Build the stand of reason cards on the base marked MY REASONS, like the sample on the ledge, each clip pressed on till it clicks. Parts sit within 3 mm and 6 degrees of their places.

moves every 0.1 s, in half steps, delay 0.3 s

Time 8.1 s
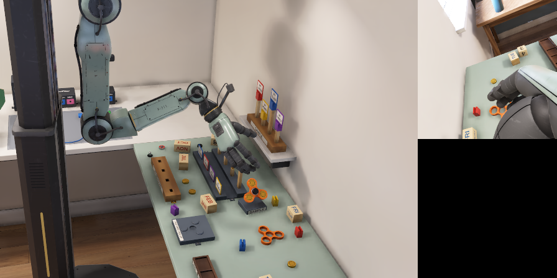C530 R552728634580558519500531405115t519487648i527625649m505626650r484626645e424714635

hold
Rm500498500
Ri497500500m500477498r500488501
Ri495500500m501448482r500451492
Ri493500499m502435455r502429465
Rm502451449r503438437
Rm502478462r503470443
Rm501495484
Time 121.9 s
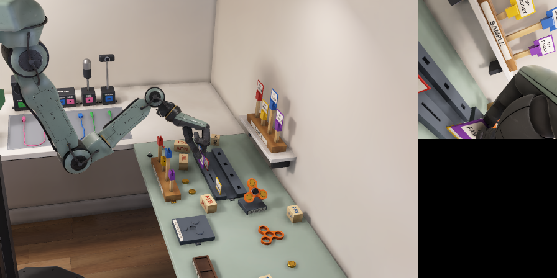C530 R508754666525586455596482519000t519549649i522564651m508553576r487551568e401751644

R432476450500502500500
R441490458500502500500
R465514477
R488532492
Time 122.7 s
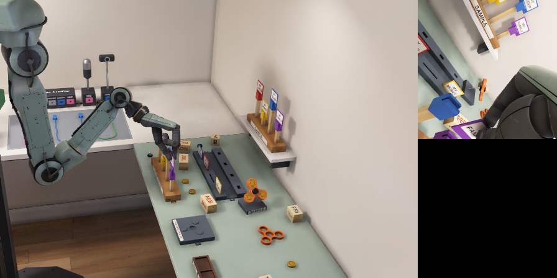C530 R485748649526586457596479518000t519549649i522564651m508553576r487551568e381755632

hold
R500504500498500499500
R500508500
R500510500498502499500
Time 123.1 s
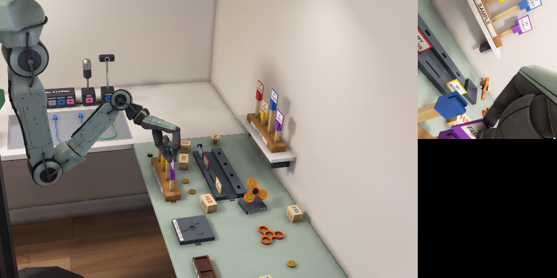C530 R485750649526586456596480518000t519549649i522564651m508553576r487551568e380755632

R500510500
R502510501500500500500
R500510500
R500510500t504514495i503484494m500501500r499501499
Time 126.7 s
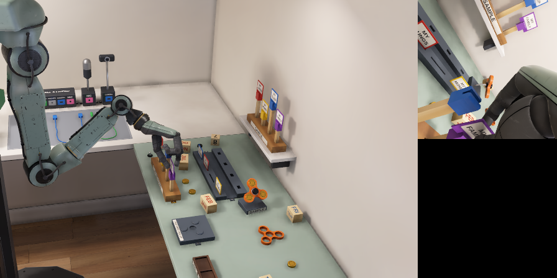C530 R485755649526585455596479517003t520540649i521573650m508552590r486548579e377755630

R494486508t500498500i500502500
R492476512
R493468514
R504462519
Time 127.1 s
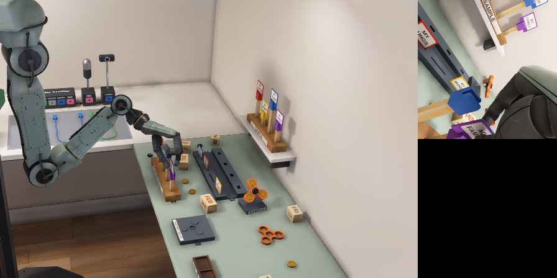C530 R485754649526585455596479517003t520540649i521573650m508552590r486548579e377755630

R523462520502500501500
R558488517504500505500
R590518517504500505500
R603534516507498504500
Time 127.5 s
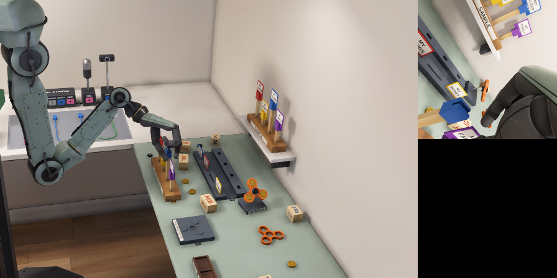C530 R484748652527585455596479517006t519538649i521574650m508552590r486548579e382755633

R603538516507498504500
R601540515507498504500
R597544514508498503500
R579554512506498502500
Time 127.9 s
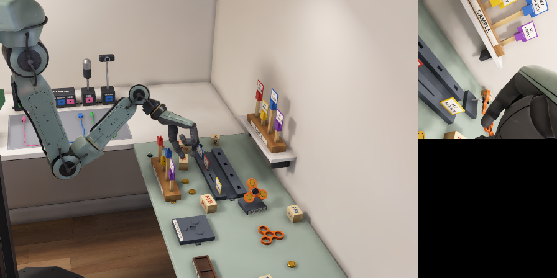C530 R501749656523588458597482517006t519538649i521574650m508552590r486548579e396753640

R556562506504498501500
R531560497
R511550491
R503530492501498498500
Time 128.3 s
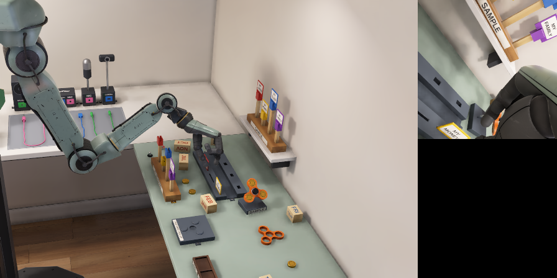C530 R521759659520590462598486517006t519538649i521574650m508552590r486548579e409749643

hold
hold
hold
hold
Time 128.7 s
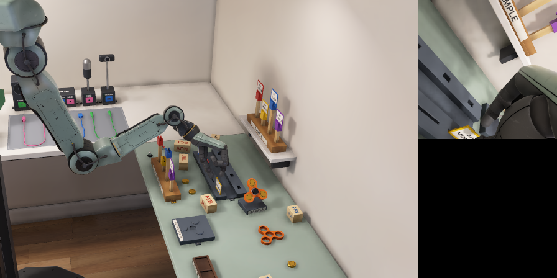C530 R525770658520591463597486517006t519538649i521574650m508552590r486548579e409749642

hold
hold
hold
R502512497
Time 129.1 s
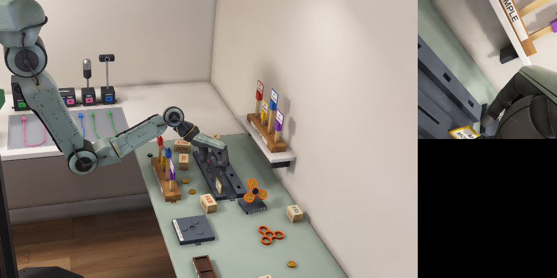C530 R525770658520591463597485518006t519538649i521574650m508552590r486548579e409749642

R506526492t500503500i500498500
R507530490t500507500i500494500
R506526492
R504518493t500506500i501494500
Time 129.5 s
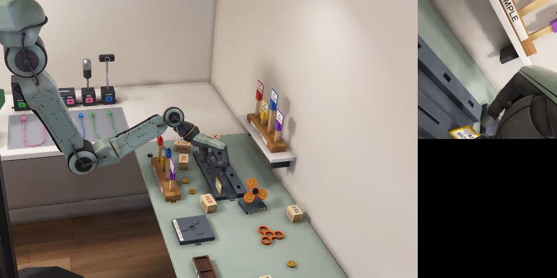C530 R526771658520591463597485518006t519538649i521574650m508552590r486548579e408749641

R502512494t500506500i501494500
R499506497t500506500i501494500
Rt500503499i500497499
Rt501507497i501492497m500500498r500500499
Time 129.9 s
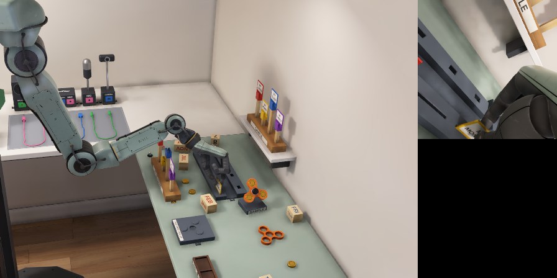C530 R527776656520591463597485518000t520545649i522569651m508552590r486548579e408749641

Rt501512495i502487495m500499496r500500496
Rt502514495i503486495
R500496500m500500496r500500496
R500486500i502486495m500500496r500500497
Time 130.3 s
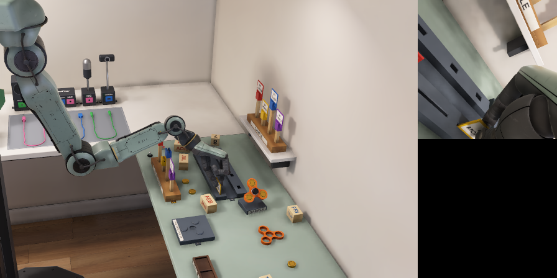C530 R527777656520591463597485518000t519548649i522565651m508552589r486548579e407749640

R500476500m500500496r500500497
R500470500m500500496r500501497
R501476498m500500496r500501497
R501486498
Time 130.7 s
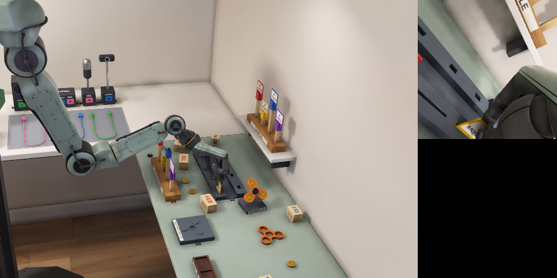C530 R527776656520591463597485518000t520549648i523565650m508552584r486548574e408749640

R500496500m500500497r500501497
hold
Rm500501498r500501498
R499490502r500501498
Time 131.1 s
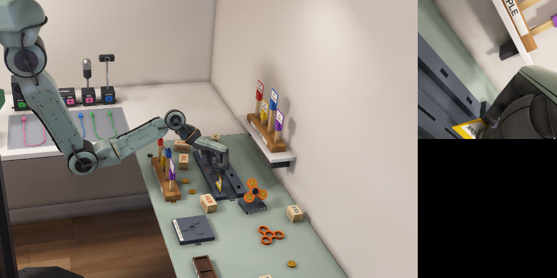C530 R527771655521591463597485518000t519549648i522565650m508552579r486549571e409749641

R496468507
R481454521m500502499r500501499
R458456549
R438464564
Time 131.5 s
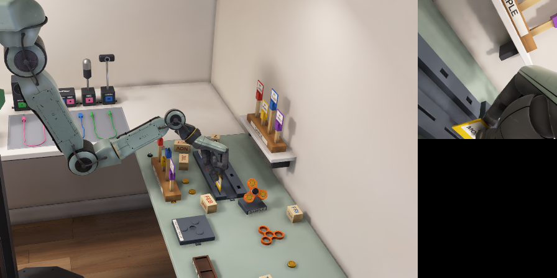C530 R527770656520591463597485518000t519549648i522565650m508553577r486551568e409749641

R425470563
R417476553
R410480541
R406482533
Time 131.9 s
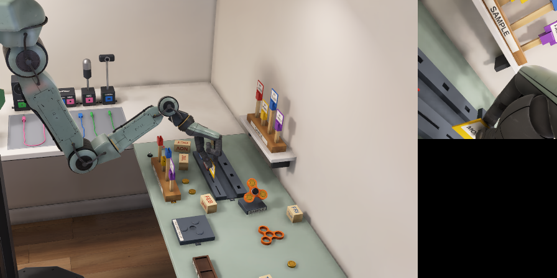C530 R519761665521591463597485518000t519549648i522565650m508554576r486552567e407749644

R403484529
R404486525
R409492521499502502500
R424500517
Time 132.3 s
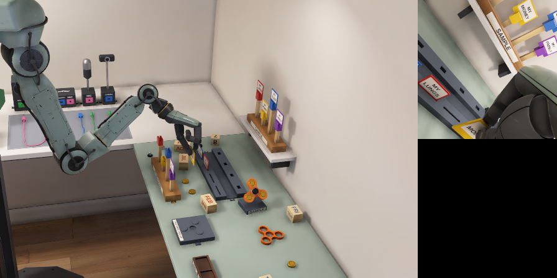C530 R499756674521591463597484518000t519549648i522565650m508554576r486552567e398752645

R445508514499500502500
R466512508
R486510503
R497504501
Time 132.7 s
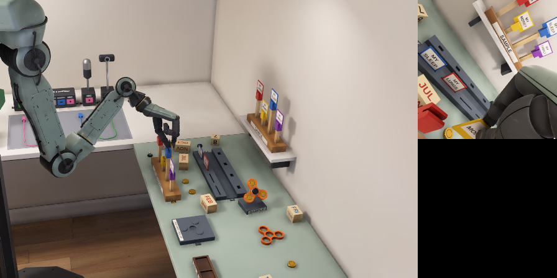C530 R479754680521590463597484518000t519549648i522565650m508554576r486552567e387754641

hold
R500500500
R500502500
R499508502497500501500
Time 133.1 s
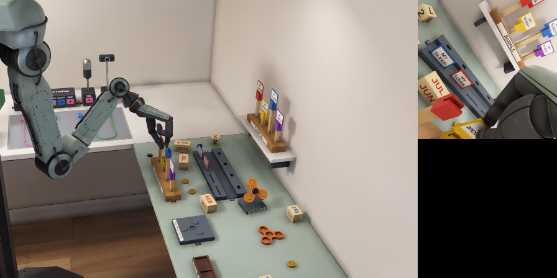C530 R476756680521590463597485518000t519549648i522565650m508554576r486552567e385754640

R499510502
R499510502
R500510500
R500510500
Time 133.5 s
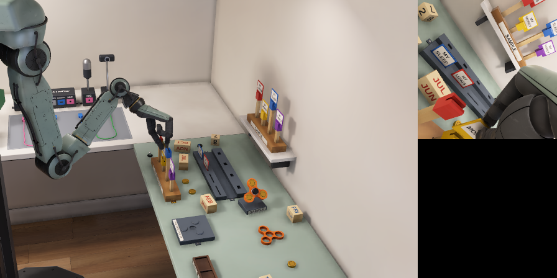C530 R476757681521590462597485518000t519549648i522565650m508554576r486552567e385754640

R501510498
R500510500
R500510500
R500508500
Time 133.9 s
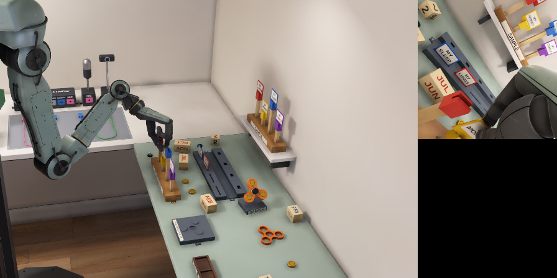C530 R476759681521590462597485518000t519549648i522565650m508554576r486552567e384754639

R500506500t501507498i501492497
Rt500501500i500499500
Rt500499500i500501500
hold
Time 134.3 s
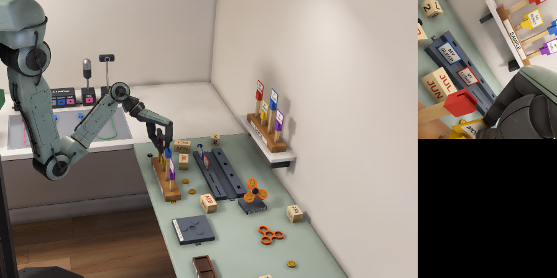C530 R476761681521590462597485518000t519549648i522565650m508554576r486552567e384755639

Rt501499500i500500499
Rt501499500i500501500
Rt500495500i499505500
Rt500492500i499507500m500498504r500498505
Rt500494500m500499504r500499506
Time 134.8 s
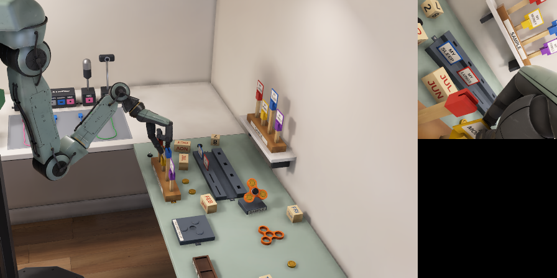C530 R476761681521590462597485518000t519547649i522566651m508554576r486552567e384755639

Ri500503500m500500507r500499506
Rm500500504r500499507
Ri500499500m500497506r500499506
R500498500m500498505r500499505
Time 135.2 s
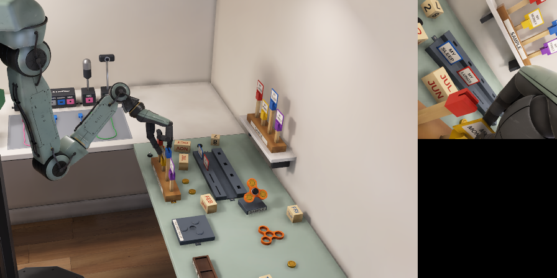C530 R476761681521590462597485518003t519540649i521572650m508553579r486550571e384755639

Rm499500506
Rm499500503
Rt500499500i500502500m500501502
R499494502t500498500
